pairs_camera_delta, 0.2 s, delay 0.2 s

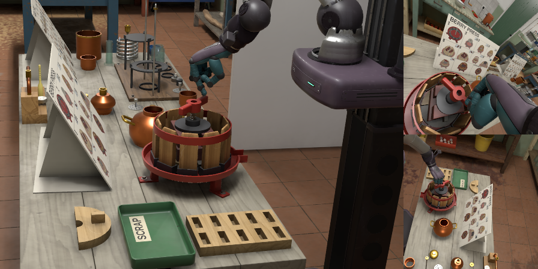R 3 -110 1705, -6 92 39, -93 -19 30, 0, tips 21 44 80, 18 42 121, 6 44 75, -10 40 66, -22 39 60. Base. Camera 799, 6 -92 -39

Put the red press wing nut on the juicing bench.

position x=-20 y=+0 z=-25 rotation rx=+0.0 ry=+0.0 rz=-0.1 thumb thumb_x=+0 thumb_y=+0 thumb_z=+0 index index_x=-1 index_y=+6 index_z=+3 middle middle_x=+0 middle_y=+0 middle_z=+0 ring ring_x=+0 ring_y=+0 ring_z=+0 little little_x=+0 little_y=+0 little_z=+0 | base forward=+0 left=+0 turn_left=+0.0
